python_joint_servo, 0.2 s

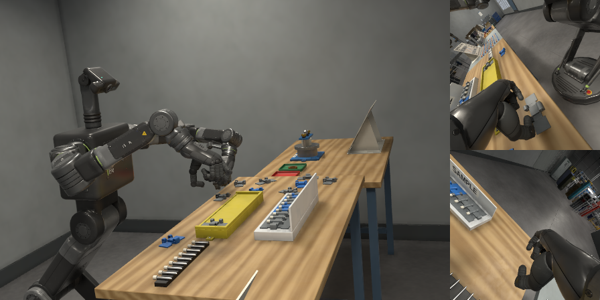R joints 94 55 -65 70 79 -78 4, 601 -400 231, 0 0 -100, 99 17 0, 21, tips 17 22 106, 17 73 107, 6 44 74, -10 40 66, -22 39 60. L joints 72 68 -74 99 118 -76 -73, 395 282 40, -1 0 -100, 16 99 0, 22, tips 16 -21 106, 16 -73 108, 6 -43 74, -10 -40 66, -22 -39 60. Torso joints 291. Base. Camera 1077 -1671 580, -31 93 -18, 95 30 -11
right.servo_j([1.635, 0.952, -1.135, 1.226, 1.374, -1.355, 0.068])
right.gripper.move(0.021)
right.move_thumb(0.017, 0.022, 0.106)
right.move_index(0.017, 0.073, 0.107)
right.move_middle(0.006, 0.044, 0.074)
right.move_ring(-0.010, 0.040, 0.066)
right.move_little(-0.022, 0.039, 0.060)
left.servo_j([1.259, 1.186, -1.292, 1.735, 2.051, -1.328, -1.282])
left.gripper.move(0.022)
left.move_thumb(0.016, -0.021, 0.106)
left.move_index(0.016, -0.073, 0.108)
left.move_middle(0.006, -0.043, 0.074)
left.move_ring(-0.010, -0.040, 0.066)
left.move_little(-0.022, -0.039, 0.060)
torso.move(0.291)
base.move(0.000, 0.000, 0.000)

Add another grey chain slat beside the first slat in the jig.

right.gripper.move(0.022)
right.move_thumb(0.017, 0.021, 0.106)
right.move_ring(-0.010, 0.040, 0.067)
right.move_little(-0.021, 0.040, 0.059)
left.servo_j([1.225, 1.186, -1.300, 1.736, 2.036, -1.291, -1.305])
left.move_middle(0.006, -0.044, 0.074)
left.move_ring(-0.010, -0.040, 0.065)
left.move_little(-0.021, -0.039, 0.059)
